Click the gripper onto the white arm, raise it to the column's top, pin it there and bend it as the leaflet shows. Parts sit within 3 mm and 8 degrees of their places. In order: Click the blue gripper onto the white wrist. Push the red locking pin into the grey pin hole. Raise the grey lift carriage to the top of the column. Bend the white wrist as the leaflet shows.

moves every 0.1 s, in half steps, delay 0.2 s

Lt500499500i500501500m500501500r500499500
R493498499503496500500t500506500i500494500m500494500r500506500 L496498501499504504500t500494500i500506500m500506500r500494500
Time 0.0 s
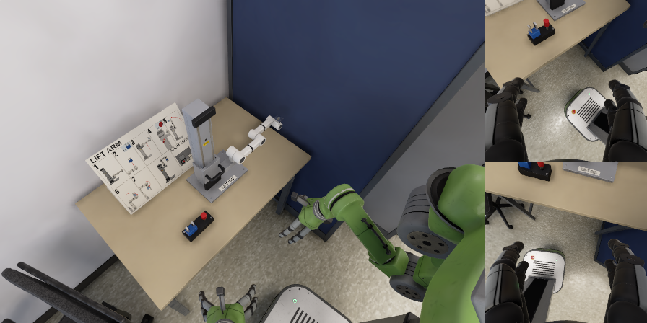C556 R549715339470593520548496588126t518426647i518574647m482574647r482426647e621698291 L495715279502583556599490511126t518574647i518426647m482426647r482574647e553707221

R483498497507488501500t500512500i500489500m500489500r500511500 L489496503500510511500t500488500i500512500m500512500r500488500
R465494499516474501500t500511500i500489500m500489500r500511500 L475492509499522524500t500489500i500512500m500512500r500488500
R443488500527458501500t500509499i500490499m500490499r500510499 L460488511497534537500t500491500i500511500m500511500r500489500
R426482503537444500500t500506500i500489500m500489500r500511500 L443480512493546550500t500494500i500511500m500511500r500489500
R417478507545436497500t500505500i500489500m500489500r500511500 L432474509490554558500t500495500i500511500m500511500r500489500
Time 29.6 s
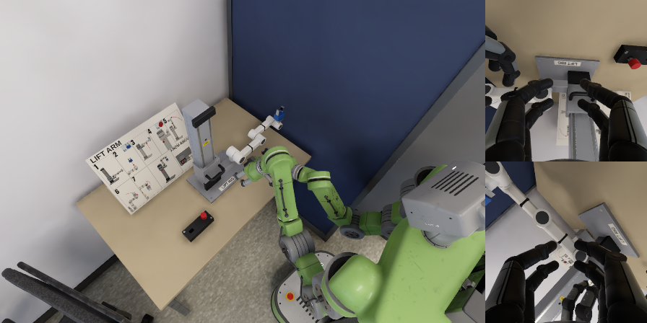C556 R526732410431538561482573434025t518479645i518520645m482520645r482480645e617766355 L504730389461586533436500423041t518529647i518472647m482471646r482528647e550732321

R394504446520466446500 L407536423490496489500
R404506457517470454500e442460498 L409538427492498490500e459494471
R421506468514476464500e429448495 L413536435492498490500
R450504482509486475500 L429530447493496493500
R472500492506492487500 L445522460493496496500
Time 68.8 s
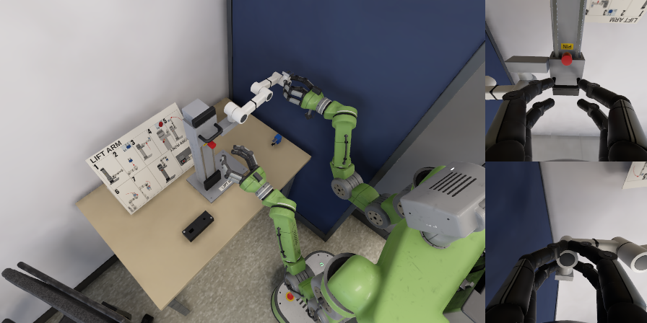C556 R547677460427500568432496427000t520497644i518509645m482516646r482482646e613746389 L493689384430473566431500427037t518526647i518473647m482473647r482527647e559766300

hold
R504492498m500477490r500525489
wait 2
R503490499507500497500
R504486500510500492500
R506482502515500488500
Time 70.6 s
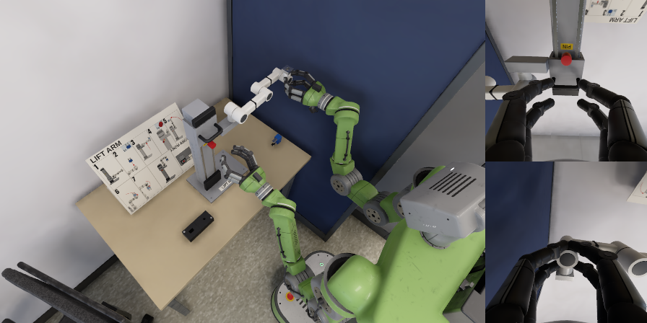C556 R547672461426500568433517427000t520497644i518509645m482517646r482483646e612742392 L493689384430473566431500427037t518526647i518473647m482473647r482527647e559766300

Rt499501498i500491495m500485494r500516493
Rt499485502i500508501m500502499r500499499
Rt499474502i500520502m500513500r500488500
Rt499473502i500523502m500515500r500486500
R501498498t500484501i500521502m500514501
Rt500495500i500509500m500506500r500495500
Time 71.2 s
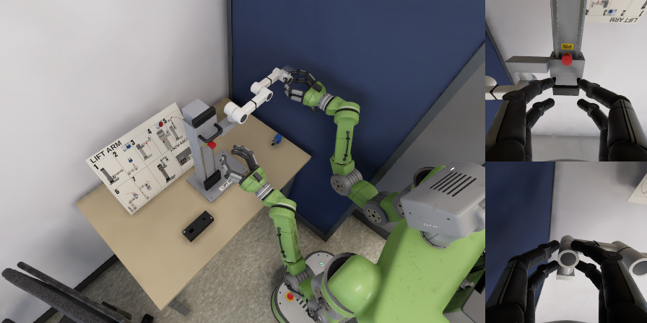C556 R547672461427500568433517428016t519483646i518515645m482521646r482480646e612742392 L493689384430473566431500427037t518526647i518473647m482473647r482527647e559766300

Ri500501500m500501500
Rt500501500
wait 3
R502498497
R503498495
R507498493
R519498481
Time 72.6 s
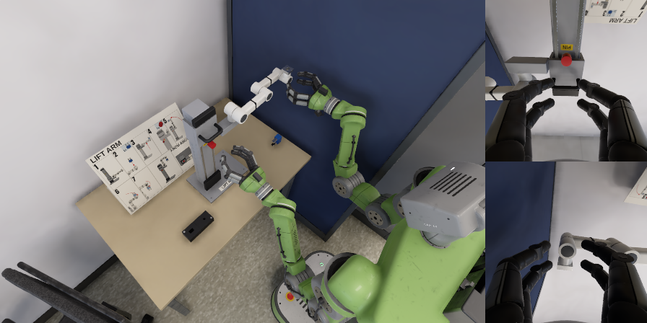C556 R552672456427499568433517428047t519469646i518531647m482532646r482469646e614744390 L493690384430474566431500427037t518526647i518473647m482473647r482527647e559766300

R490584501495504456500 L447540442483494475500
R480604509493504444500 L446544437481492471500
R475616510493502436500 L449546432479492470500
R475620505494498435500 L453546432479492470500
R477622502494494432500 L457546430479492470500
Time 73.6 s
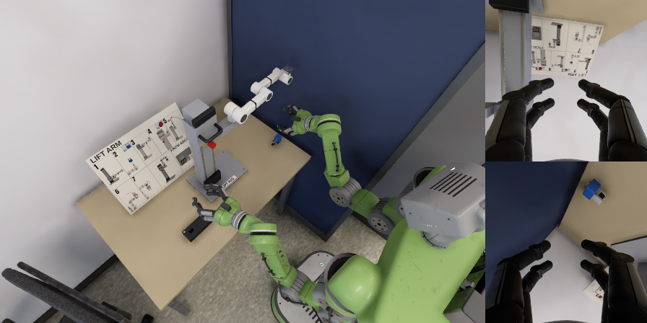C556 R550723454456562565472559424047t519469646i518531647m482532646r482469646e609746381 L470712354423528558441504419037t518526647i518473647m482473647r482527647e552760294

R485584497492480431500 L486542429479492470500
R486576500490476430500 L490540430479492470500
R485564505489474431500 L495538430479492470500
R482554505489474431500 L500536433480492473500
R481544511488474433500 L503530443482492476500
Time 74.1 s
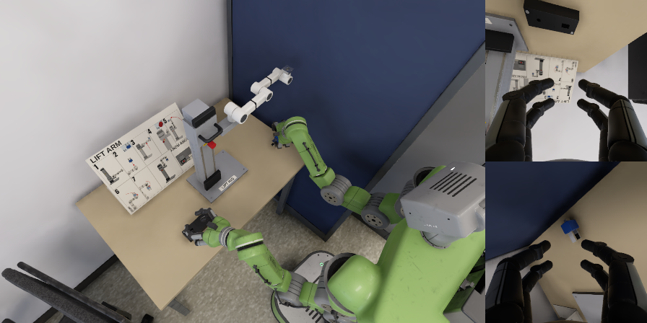C556 R546747453493584554524554419047t519469646i518531647m482532646r482469646e598742382 L465724335430556544448503415037t518526647i518473647m482473647r482527647e548753290

R479534515488472433500 L505522456486494481500
R478522519488474440500 L504514472491496487500
R478512519489478450500 L503506485494498494500
R486504515494484465500
R492500509497488479500
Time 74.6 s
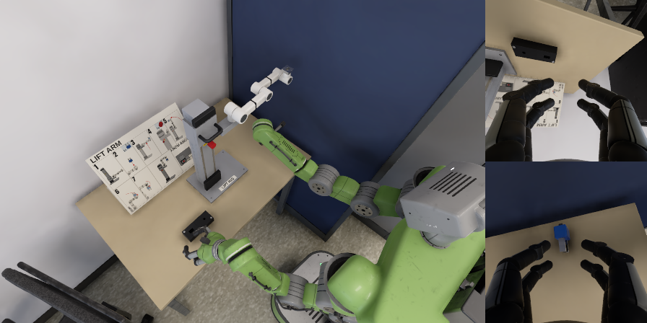C556 R542759457533582547565516426047t519469646i518531647m482532646r482469646e583729386 L465732322441574532453500412037t518526647i518473647m482473647r482527647e547747288

hold
R501498503500498500500
hold
hold
R503498499
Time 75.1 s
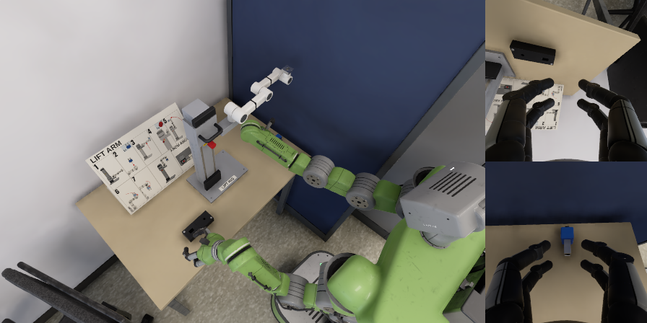C556 R539759459544577547573500432047t519469646i518531647m482532646r482469646e577719388 L465733321441575531453500412037t518526647i518473647m482473647r482527647e547746288

hold
hold
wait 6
R506502502
R508508505
R515520510
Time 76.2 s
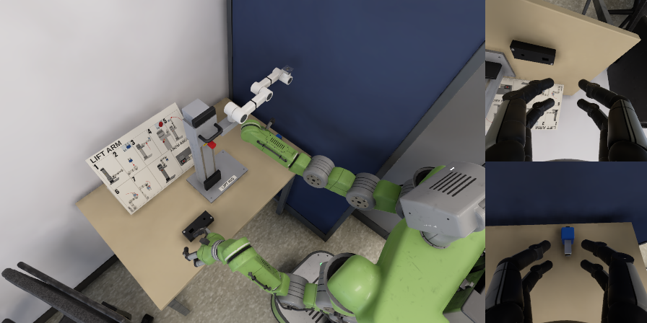C556 R539759459543577547573500432047t519469646i518531647m482532646r482469646e577719388 L465733321441575531453500412037t518526647i518473647m482473647r482527647e547746288

R521530516
R526536519
R525534521500502500500t500502500i500497500m500498500r500502500 L503498499
R522532517t500508500i500492500m500492500r500508500
R517524514501500498500t500512500i500488500m500489500r500511500
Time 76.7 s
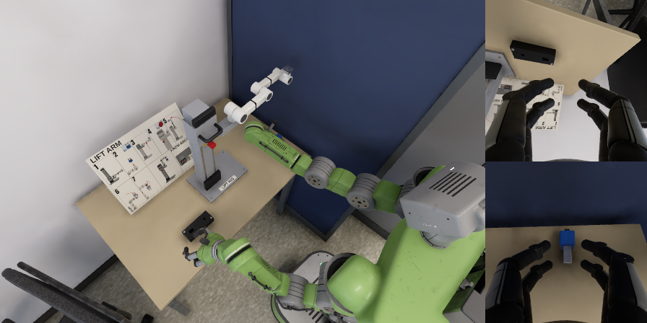C556 R543766463544577547573500432046t519469646i518531647m482532646r482469646e579723390 L465733321441575531453500412037t518526647i518473647m482473647r482527647e547746288

R512516508t500512500i500488500m500489500r500511500
R508506503t500512500i500488500m500489500r500511500
Rt500499500i500500499m500489500r500511500
Rt500512495i500481492m500485494r500516494
Rt500525486i500463479m500471482r500529482
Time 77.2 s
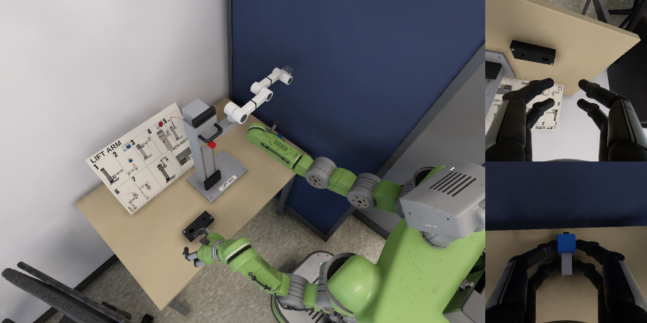C556 R546771466544576547573500431024t519481647i518521647m482519646r482481646e581726391 L465733321441575531453500412037t518526647i518473647m482473647r482527647e547746288

Rt500535479i500453469m500462472r500538471
Rm500463474r500537473
Rt499533481m500464476r500535476
hold
hold
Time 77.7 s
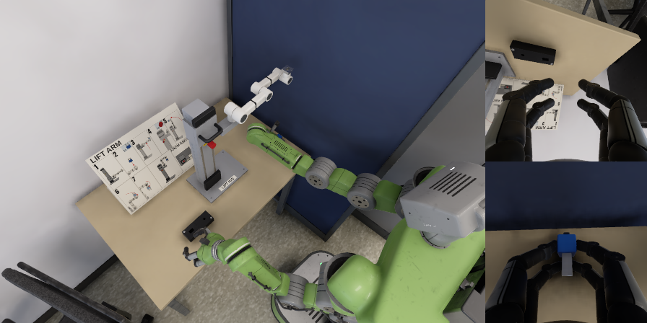C556 R547771466545576547573500431021t519483645i518520646m482512644r482489644e581726391 L465733321441575531453500412037t518526647i518473647m482473647r482527647e547746288

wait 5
R502490497
R502480494
R501464491
R503452485
R498450477498500503500
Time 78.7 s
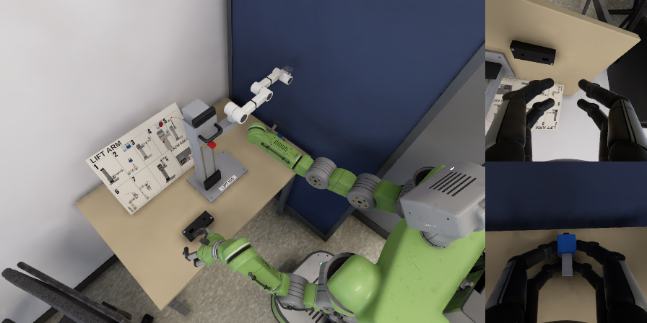C556 R546769465544576547573500431021t518483646i518520646m482512644r482489644e581726391 L465733321441575531453500412037t518526647i518473647m482473647r482527647e547746288

R494458465494500506500i500453469r500534477
R489474448489500510500
R480490430484500514500
R472500411479500518500
R464504394474500522500
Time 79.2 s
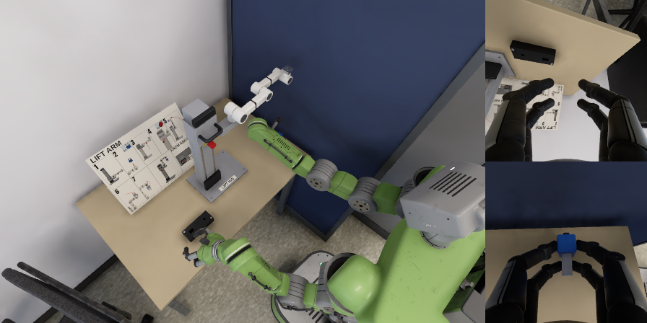C556 R545759458541580544573500432021t518483646i518520646m482512644r482489644e582726388 L465733321441575531453500412037t518526647i518473647m482473647r482527647e547746288

R457504385470502524500
R453504380468502524500
R450502382468500524500
R449502384469500526500t500533480m500465477r500534478
R443500385469500526500
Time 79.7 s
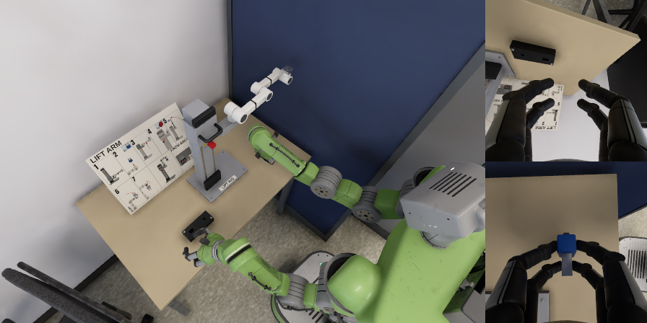C556 R534760430523594526573500432021t518483646i518520646m482512644r482489644e584723379 L465733321441575531453500412037t518526647i518473647m482473647r482527647e547746288

R442500387469500526500
R438498389469500526500
R436496392469500526500
R434494396468500527500
R431494396468500527500
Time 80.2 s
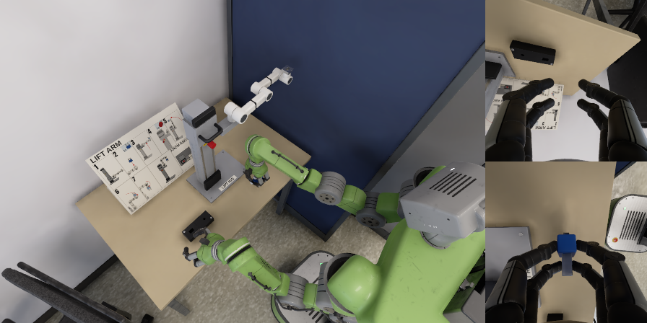C556 R520761403503600504574500433021t518483645i518520646m482512644r482489644e585720371 L465733321441575531453500412037t518526647i518473647m482473647r482527647e547746288

R429494400468500527500
R427490403468500527500
R426490405468500527500i500453468r499533479
R423490408470500528500
R421488412470500528500
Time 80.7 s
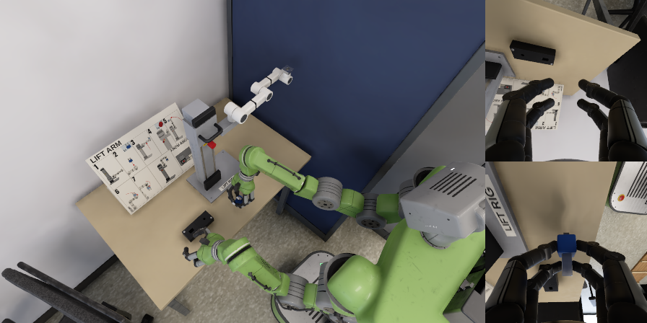C556 R501760376481596478574499433021t518483645i518520646m482512644r482489644e582722366 L465733321441575531453500412037t518526647i518473647m482473647r482527647e547746288

R419486415470502528500
R420486418470502528500
R424486425473500528500
R435488439476500523500
R448490455481502519500m499465478
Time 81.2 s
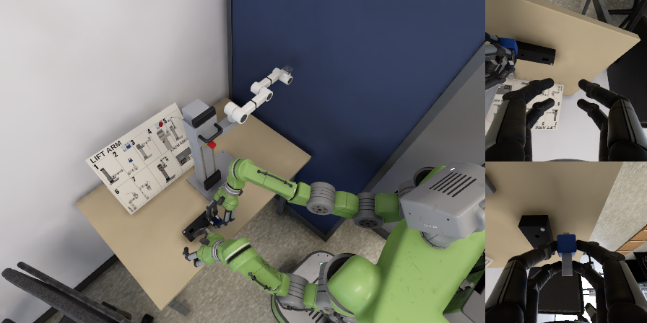C556 R477756351459578453575499434021t518483645i518520646m482512644r482489644e576725362 L465733321441575531453500412037t518526647i518473647m482473647r482527647e547746288

R465498473487502513500
R479506484492502509500
R493510493
R499508497
hold
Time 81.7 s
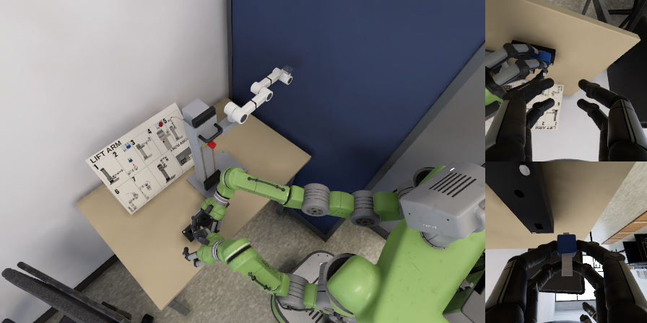C556 R465755340450565443575499434021t518483645i518520646m482512644r482489644e571724361 L465733321441575531453500412037t518526647i518473647m482473647r482527647e547746288

Rt500533479i499453467m499465478r499533480
R503498499
hold
B501500500
B508501500
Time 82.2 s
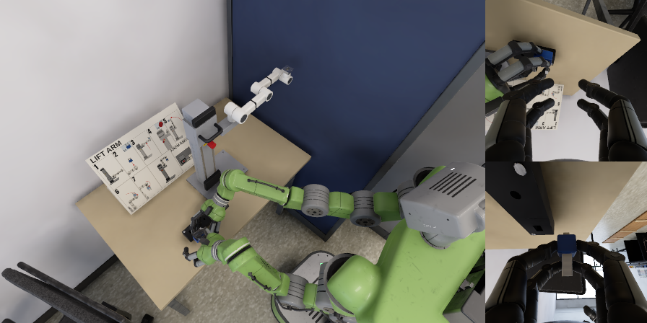C556 R464756340449564442575499434021t519483645i518520645m482512644r482489644e571725360 L465733321441575531453500412037t518526647i518473647m482473647r482527647e547746288

B520502500
B530503500
Ri499453468m499466479r499533480 B531503500
B522503500
hold
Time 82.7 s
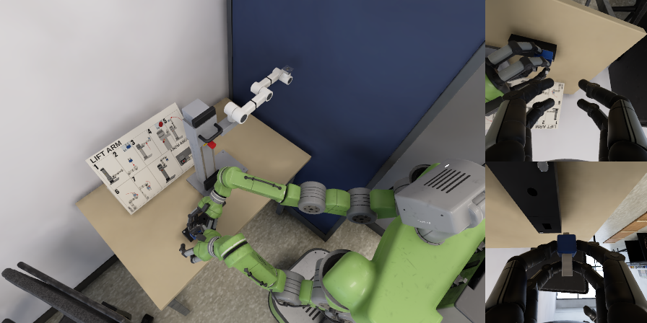C556 R459756344449564442575500433021t519483645i518520645m482512644r482489644e566724365 L461732325441574531453500412037t518526647i518473647m482473647r482527647e542746293

L514490490502500501500
L514490490
hold
R497504508500500500500
hold
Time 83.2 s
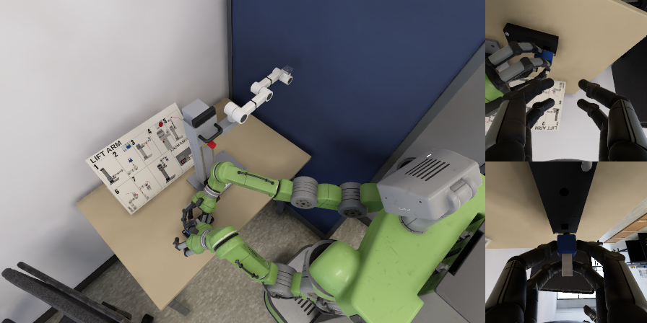C556 R455756347449564442575500434021t519483645i518520645m482512644r482489644e562725369 L457732329441575531453500412037t518526647i518473647m482473647r482527647e538746296

hold
Ri499453467m499466479r499532480
hold
hold
hold
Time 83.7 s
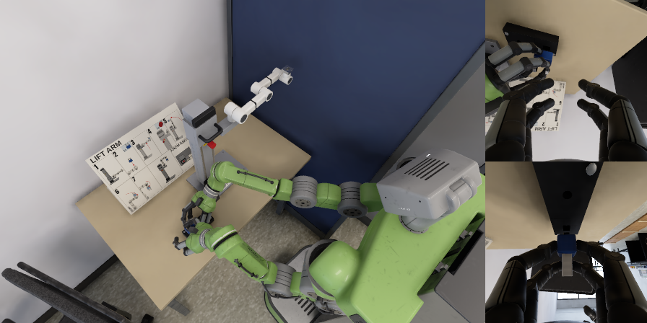C556 R454757348449564442575500434021t519483645i518520645m482512644r482489644e562725369 L456733330442575531453500412037t518526647i518473647m482473647r482527647e538746296

hold
hold
Rt500534479i499453467m499466480r499532481
hold
hold
R503500499
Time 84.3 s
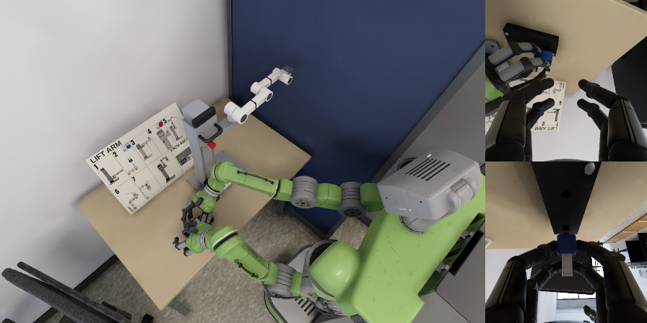C556 R455756348449564442575500434021t519483645i518520645m482512644r482489644e562725369 L456733329442575531453500412037t518526647i518473647m482473647r482527647e538746296

R501502498
R501506498
R501508498
R501510498
R501508498
R503508499
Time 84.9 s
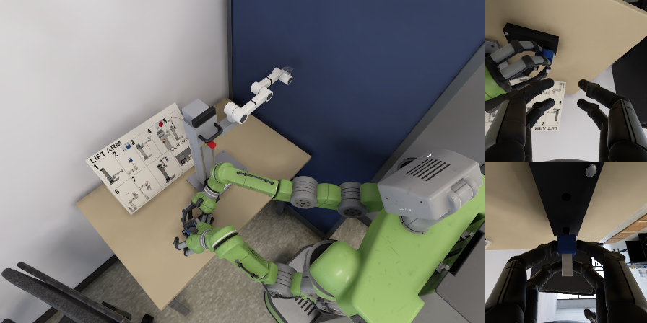C556 R454758348449564442575500434021t519483645i518520645m482512644r482489644e562725369 L456733329442575531453500412037t518526647i518473647m482473647r482527647e538746296

R504508500
R504506500
hold
hold
hold
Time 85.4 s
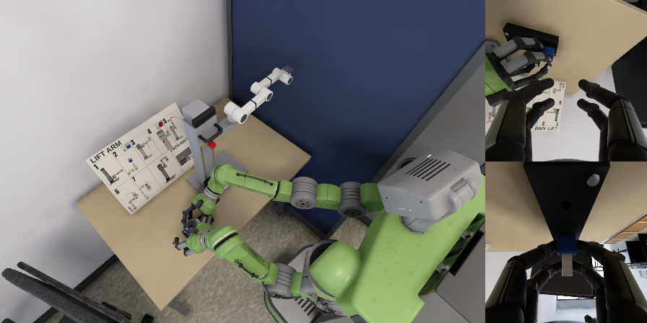C556 R454760348449564442575500434021t519483645i518520645m482512644r482489644e562726369 L456733329442575531453500412037t518526647i518473647m482473647r482527647e538746296

Ri499453466m499466480r499531482
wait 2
R503500499
R503502499t500527485i499461477m499474486r499525487
R503502499t500510497i500485495m500490497r500509497
R502502501t500499500i500500501m500500501r500499500
Rt500499500i500501500m500501500
Rt500499499i500501499m500501499r500499499
